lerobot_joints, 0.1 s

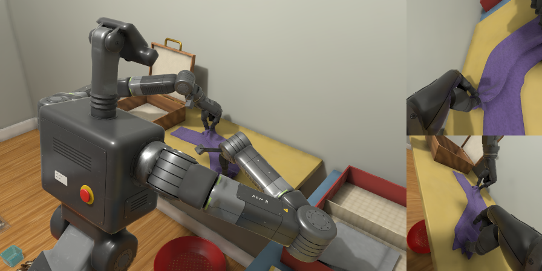R joints 56 66 -51 142 52 -61 35, 404 -152 23, 14 10 -98, 78 60 17, 30, tips 15 16 125, 15 78 126, 6 43 74, -10 40 66, -22 39 60. L joints 89 28 -75 93 66 -65 10, 582 25 36, 11 9 -99, -60 80 1, 0, tips 14 -35 125, 17 -50 125, 6 -45 63, -10 -43 56, -22 -42 51. Torso joints 168. Base. Camera -426 -638 733, 70 49 -52, 59 -81 3
{"right_j1.pos": 56.5, "right_j2.pos": 66.1, "right_j3.pos": -51.1, "right_j4.pos": 141.9, "right_j5.pos": 52.2, "right_j6.pos": -61.2, "right_j7.pos": 35.0, "right_grip.pos": 31, "right_thumb_x.pos": 14.6, "right_thumb_y.pos": 15.8, "right_thumb_z.pos": 124.7, "right_index_x.pos": 14.7, "right_index_y.pos": 77.5, "right_index_z.pos": 125.7, "right_middle_x.pos": 6.1, "right_middle_y.pos": 43.5, "right_middle_z.pos": 74.2, "right_ring_x.pos": -9.9, "right_ring_y.pos": 40.1, "right_ring_z.pos": 66.2, "right_little_x.pos": -21.5, "right_little_y.pos": 38.7, "right_little_z.pos": 59.8, "left_j1.pos": 89.0, "left_j2.pos": 27.7, "left_j3.pos": -74.7, "left_j4.pos": 93.4, "left_j5.pos": 65.8, "left_j6.pos": -65.5, "left_j7.pos": 9.7, "left_grip.pos": 0, "left_thumb_x.pos": 14.1, "left_thumb_y.pos": -35.4, "left_thumb_z.pos": 125.2, "left_index_x.pos": 16.8, "left_index_y.pos": -50.0, "left_index_z.pos": 125.2, "left_middle_x.pos": 6.2, "left_middle_y.pos": -44.7, "left_middle_z.pos": 63.0, "left_ring_x.pos": -10.0, "left_ring_y.pos": -42.9, "left_ring_z.pos": 55.9, "left_little_x.pos": -21.8, "left_little_y.pos": -41.7, "left_little_z.pos": 51.0, "t1.pos": 168.1, "forward.pos": 0.0, "left.pos": 0.0, "turn_left.pos": 0.0}

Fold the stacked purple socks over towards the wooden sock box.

{"right_j1.pos": 56.0, "right_j2.pos": 66.1, "right_j3.pos": -51.3, "right_j4.pos": 141.7, "right_j5.pos": 51.7, "right_j6.pos": -60.8, "right_j7.pos": 34.9, "right_grip.pos": 30, "right_thumb_x.pos": 14.7, "right_thumb_y.pos": 16.2, "right_thumb_z.pos": 124.7, "right_index_x.pos": 14.7, "right_index_y.pos": 77.3, "right_index_z.pos": 125.7, "right_middle_x.pos": 6.1, "right_middle_y.pos": 43.7, "right_middle_z.pos": 74.6, "right_ring_x.pos": -10.0, "right_ring_y.pos": 40.7, "right_ring_z.pos": 65.9, "right_little_x.pos": -21.3, "right_little_y.pos": 38.8, "right_little_z.pos": 59.9, "left_j1.pos": 89.3, "left_j2.pos": 28.6, "left_j3.pos": -74.8, "left_j4.pos": 92.4, "left_j5.pos": 67.0, "left_j6.pos": -64.7, "left_j7.pos": 7.8, "left_grip.pos": 0, "left_thumb_x.pos": 17.1, "left_thumb_y.pos": -56.7, "left_thumb_z.pos": 118.0, "left_index_x.pos": 20.7, "left_index_y.pos": -31.7, "left_index_z.pos": 117.4, "left_middle_x.pos": 6.2, "left_middle_y.pos": -44.2, "left_middle_z.pos": 63.3, "left_ring_x.pos": -10.0, "left_ring_y.pos": -42.5, "left_ring_z.pos": 55.9, "left_little_x.pos": -21.4, "left_little_y.pos": -41.4, "left_little_z.pos": 51.2, "t1.pos": 168.0, "forward.pos": -0.1, "left.pos": -0.1, "turn_left.pos": 0.0}
